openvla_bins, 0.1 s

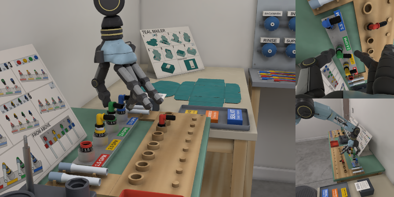R -85 8 984, 7 96 26, 83 9 -55, 58, tips 0 -41 176, 30 119 162, 0 40 178, -30 122 159. Camera 375, 0 -96 -28

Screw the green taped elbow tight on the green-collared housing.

135 127 129 128 123 127 98 128 128 128 128 128 128 128 128 128 128 128 128
